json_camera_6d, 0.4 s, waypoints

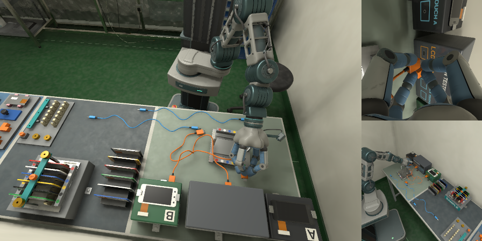R 227 178 606, -9 99 12, -75 2 -66, 17, tips 0 -25 157, 12 0 151, 0 11 151, -25 0 157. Base. Camera 689, 0 -54 -84
{"arm": {"position": [0.227, 0.178, 0.606], "rotation": [0.652, 0.152, -0.742, -0.753, 0.016, -0.658], "gripper": 0.017, "thumb": [0.000, -0.025, 0.157], "index": [0.012, 0.000, 0.151], "middle": [0.000, 0.011, 0.151], "ring": [-0.025, 0.000, 0.157]}, "base": [0.000, 0.000, 0.000]}

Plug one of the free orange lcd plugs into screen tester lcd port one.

{"arm": {"position": [0.226, 0.194, 0.609], "rotation": [0.657, 0.166, -0.736, -0.747, 0.007, -0.665], "gripper": 0.002, "thumb": [0.000, -0.015, 0.153], "index": [0.010, 0.000, 0.150], "middle": [0.000, 0.010, 0.150], "ring": [-0.008, 0.001, 0.149]}, "base": [0.000, 0.000, 0.000]}
